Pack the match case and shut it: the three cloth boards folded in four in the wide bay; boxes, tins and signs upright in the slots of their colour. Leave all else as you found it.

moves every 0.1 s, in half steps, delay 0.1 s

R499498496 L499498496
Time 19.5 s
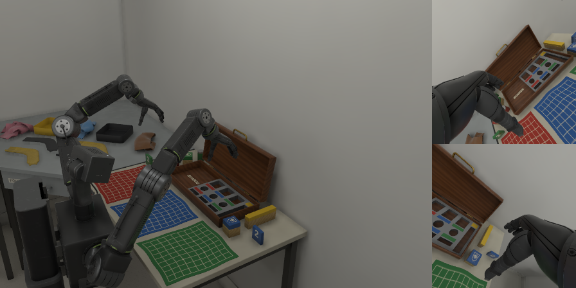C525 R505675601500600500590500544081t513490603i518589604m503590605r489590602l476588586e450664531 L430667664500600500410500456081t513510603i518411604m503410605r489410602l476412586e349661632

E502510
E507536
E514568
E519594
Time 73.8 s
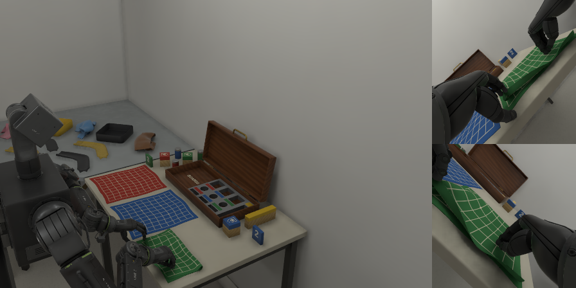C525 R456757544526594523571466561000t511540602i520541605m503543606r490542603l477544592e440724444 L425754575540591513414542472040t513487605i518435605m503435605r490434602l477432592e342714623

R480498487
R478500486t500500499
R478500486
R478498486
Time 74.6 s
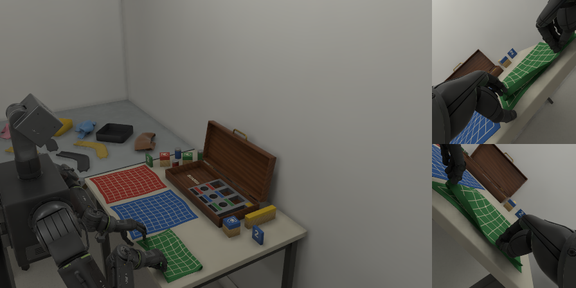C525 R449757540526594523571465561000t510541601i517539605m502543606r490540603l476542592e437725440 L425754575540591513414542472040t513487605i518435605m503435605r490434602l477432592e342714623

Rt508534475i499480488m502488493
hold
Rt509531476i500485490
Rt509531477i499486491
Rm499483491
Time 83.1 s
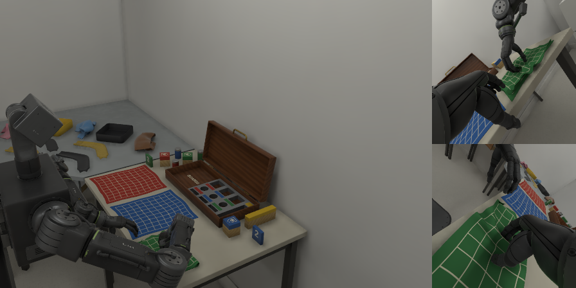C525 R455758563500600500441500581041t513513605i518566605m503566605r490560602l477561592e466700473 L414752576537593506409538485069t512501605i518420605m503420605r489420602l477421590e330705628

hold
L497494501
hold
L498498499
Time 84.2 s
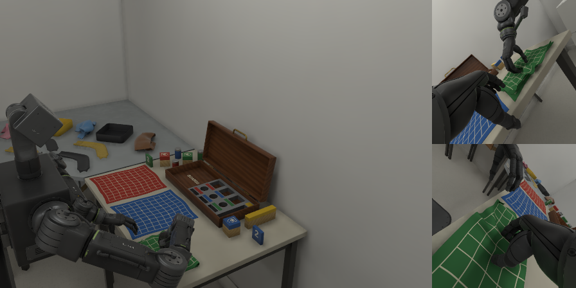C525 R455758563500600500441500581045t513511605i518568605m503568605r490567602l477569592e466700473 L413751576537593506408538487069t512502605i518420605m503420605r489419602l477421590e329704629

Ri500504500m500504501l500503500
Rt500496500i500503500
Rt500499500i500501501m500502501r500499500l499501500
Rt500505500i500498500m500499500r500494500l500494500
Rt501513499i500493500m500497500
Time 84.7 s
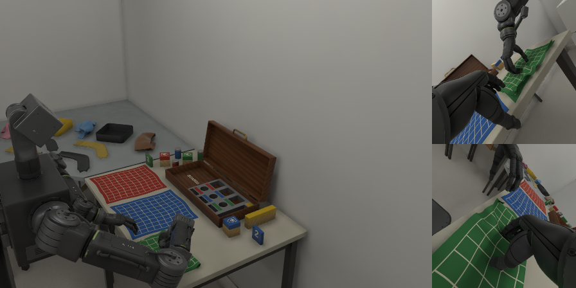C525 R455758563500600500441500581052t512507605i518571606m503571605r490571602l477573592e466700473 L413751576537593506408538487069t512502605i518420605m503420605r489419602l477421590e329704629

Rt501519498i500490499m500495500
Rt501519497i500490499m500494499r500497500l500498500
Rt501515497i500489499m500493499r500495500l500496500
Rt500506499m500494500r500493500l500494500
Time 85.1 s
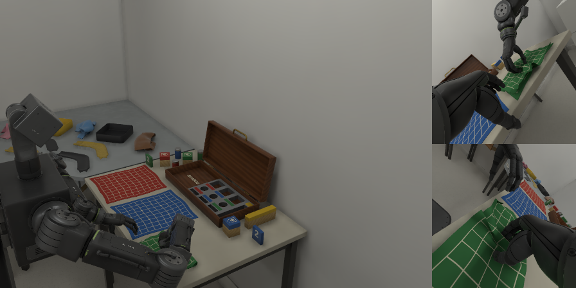C525 R455758563500600500441500581030t513522603i518564605m503566605r490565602l477567592e466700473 L413751577537593505408538487069t512502605i518420605m503420605r489419602l477421590e329704629

Rt500501500i500495500r500495500
Rt499493502i500501501m500500501r499500500l500500499
Rt499488502i500505501m500503501r500504500l500504500
Rt499488502i500506501r500505500l500505500
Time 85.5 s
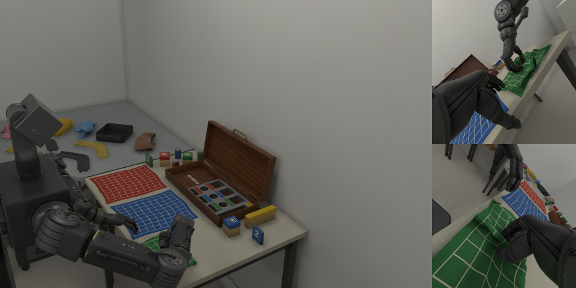C525 R455758563500600500441500581020t513527603i517559605m503561604r489560602l477561592e466700473 L413751577537593505408538487069t512502605i518420605m503420605r489419602l477421590e329704629

Rt500489501i500506500m500504500
Rt500491501i500506501m500503501
Rm500503501
Rt500497501r500499500
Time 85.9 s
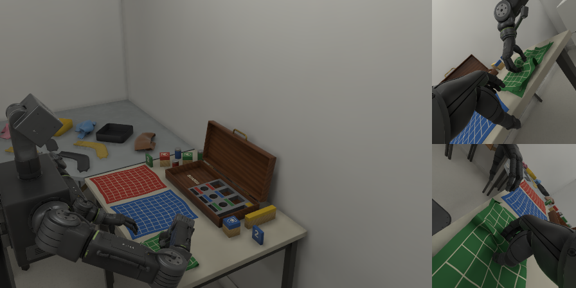C525 R455758563500600500441500581036t513515604i517563605m503564605r489564602l477566592e466700473 L413751576537593506408538487069t512502605i518420605m503420605r489419602l477421590e329704629

Rt500504500i500499500m500499500r500495500l500495500
Rt501513498i500495499m500497499r500494500l500494500
Rt501520496i500491498m500496499
Rt502520495i500490498m500495499
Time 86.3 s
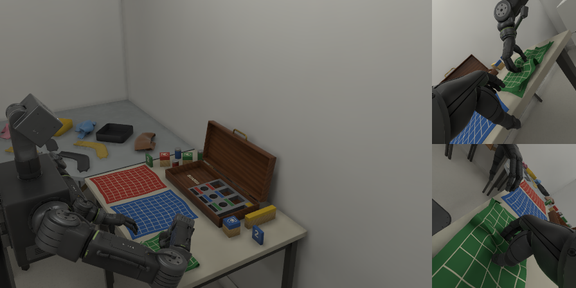C525 R455758563500600500441500581032t513518604i517562605m503563605r489560602l477561592e466700473 L413751576537593506408538487069t512502605i518420605m503420605r489419602l477421590e329704629

Ri500492499m500495500r500498500l500497500
Rt501508498i500494499m500495500r500497500l500496500
Rt500505499i500494499m500496500r500496500l500496500
Rm500497500r500496500l500496500
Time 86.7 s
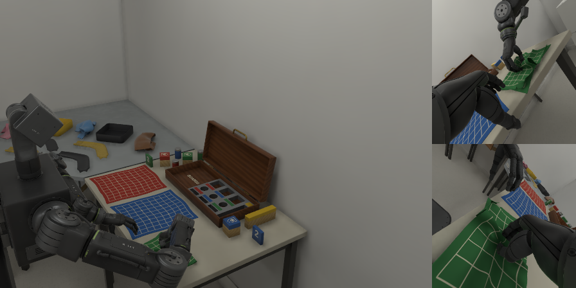C525 R455759563500600500441500581010t514534600i517554604m503558604r489557602l477558592e466700473 L413751577537593505408538487069t512502605i518420605m503420605r489419602l477421590e329704629

Rt500505499i500495499m500497500r500496500l500497500
Ri500495499l500497500
Ri500495499m500498500r500497500
Rt500506498i500494499m500498500l500498500
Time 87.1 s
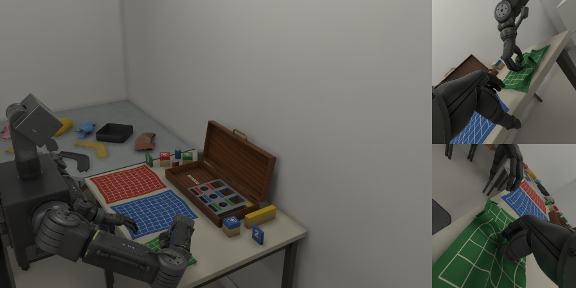C525 R455759563500600500441500581005t514535601i518552604m503554604r489553602l477554592e466700473 L413751577537593506408538487069t512502605i518420605m503420605r489419602l477421590e329704629

Rm500497500r500498500l500498500
Ri499494499r500498500
Rt501507498i499494499r500498500l500498500
Ri500493498r500498500
Rt501508497i500493498m500497499r500498500l500498500
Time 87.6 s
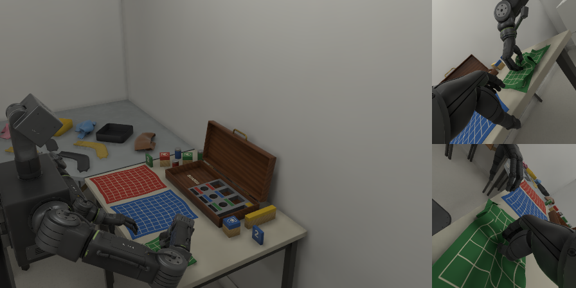C525 R455758563500600500441500581003t513535602i518550604m503552604r489550603l477550592e466700473 L413751577537593505408538487069t512502605i518420605m503420605r489419602l477421590e329704629

Rt501509497i500492498r500497500
hold
hold
Rm500497499l500499500
Ri499492497r500498499
Rt502510496
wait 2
R499498497
R499490497
R499484497
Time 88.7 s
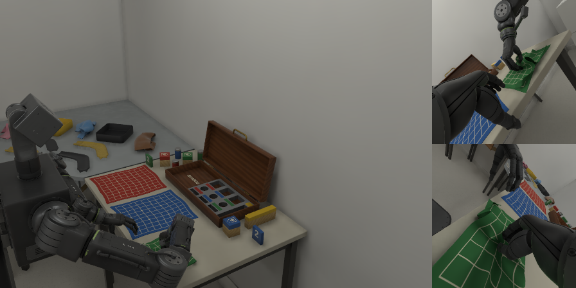C525 R455758563500600500441500581003t513535602i517550605m503551604r489548602l476549592e466700473 L413751576537593505408538487069t512502605i518420605m503420605r489419602l477421590e329704629

R498478499l500499500
R498476499m500497499
R498474499
R498476499m500497500
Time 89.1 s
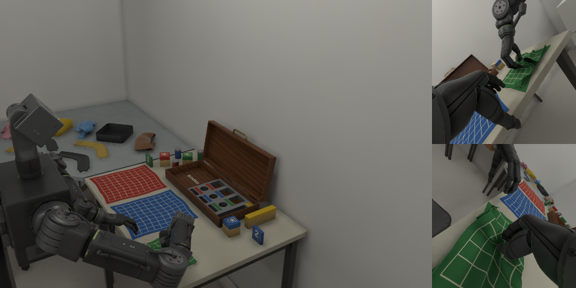C525 R455756563500600500441500581002t513535602i517550605m503550604r489547602l476548592e467699473 L413751577537593505408538487069t512502605i518420605m503420605r489419602l477421590e329704629

R498474499
R500472500i500491497
R500466500t502511496r500498500
R500464500m501497499
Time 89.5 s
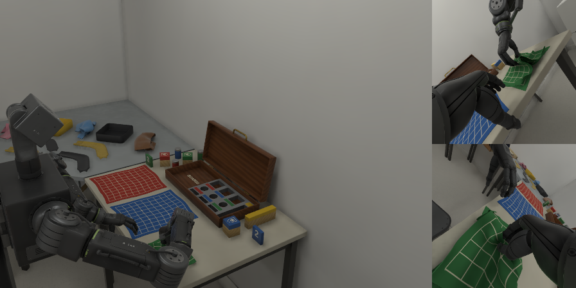C525 R455751563500600500441500581002t513535602i517550605m503550605r489547602l476548592e468697472 L413751577537593505408538487069t512502605i518420605m503420605r489419602l477421590e329704629

R499464497l500499500
R501464498
R500462500
R500462500
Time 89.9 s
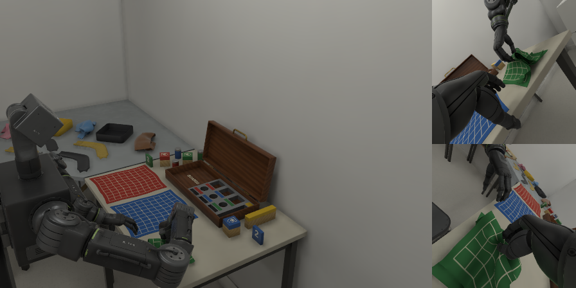C525 R455746563500600500441500581002t513535602i517550605m504550605r489546602l476547592e468695472 L413751577537593505408538487069t512502605i518420605m503420605r489419602l477421590e329704629

R500462500
R500462500
R500462500
R502460501500502500500e507476500
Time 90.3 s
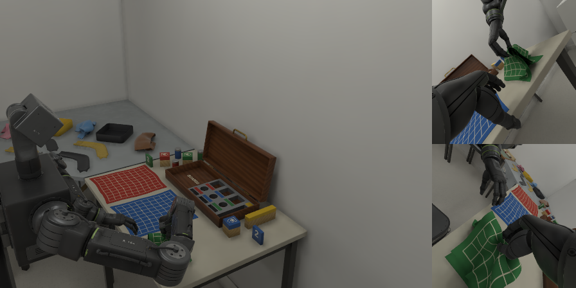C525 R455740563500600500441500581002t513535602i517550605m504550605r489546602l476547592e469692472 L413751577537593505408538487069t512502605i518420605m503420605r489419602l477421590e329704629

R505454503
R508452503500504500500
R508450503500504500500
R507450504500504500500
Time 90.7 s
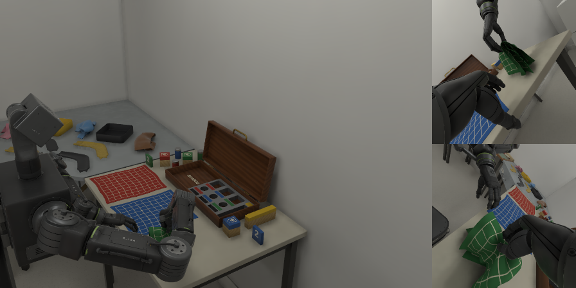C525 R456732564500600500442500582002t513535602i517550605m504550605r489546602l476547592e471688472 L413751577537593505408538487069t512502605i518420605m503420605r489419602l477421590e329703629

R508450505500504500500
R508450505500504500500
R507452504500506500500
R505464503
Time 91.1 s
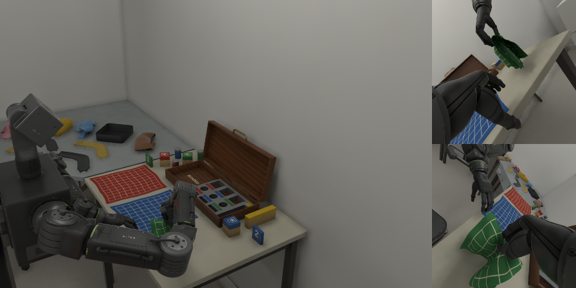C525 R458725564500600500444500583002t513535602i517550605m504550605r489546602l476547592e471685473 L413751577537593505408538487069t512502605i518420605m503420605r489419602l477421590e329703629

hold
hold
hold
hold
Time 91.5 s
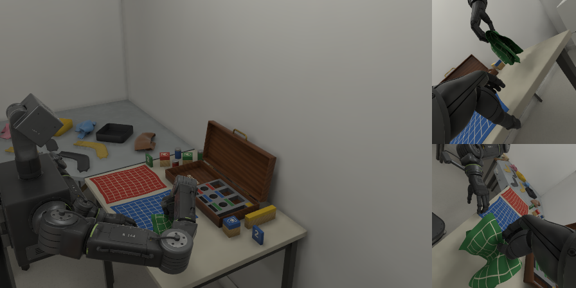C525 R458720565500600500446500584002t513535602i517550605m504550605r489546602l476547592e472683473 L413751576537593505408538487069t512502605i518420605m503420605r489419602l477421590e329703629

hold
hold
hold
hold
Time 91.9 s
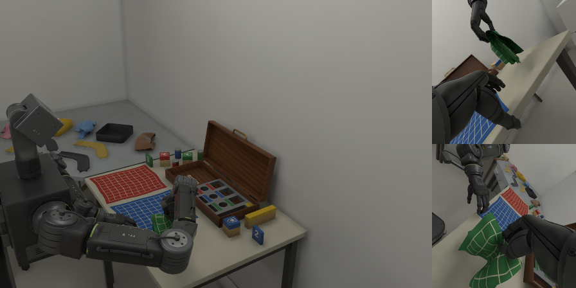C525 R459720565500600500446500584002t513535602i517550605m504550605r489546602l476547592e472683473 L413751577537593505408538487069t512502605i518420605m503420605r489419602l477421590e329703629

hold
hold
hold
hold
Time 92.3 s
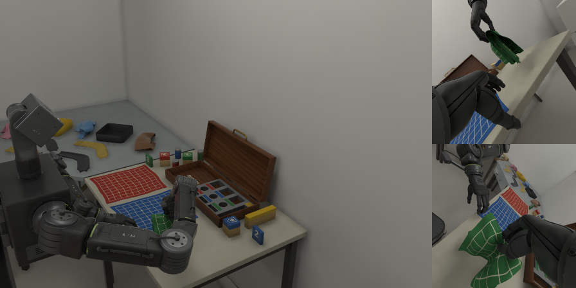C525 R459720565500600500446500584002t513535602i517550605m504550605r489546602l476547592e472683473 L413751577537593505408538487069t512502605i518420605m503420605r489419602l477421590e329703629

hold
hold
hold
hold
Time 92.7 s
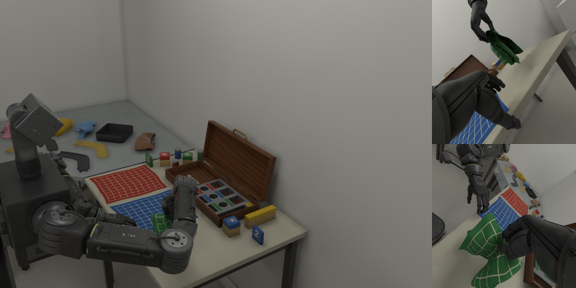C525 R459720565500600500446500584002t513535602i517550605m504550605r489546602l476547592e472683473 L413751577537593505408538487069t512502605i518420605m503420605r489419602l477421590e329703629

hold
hold
hold
hold
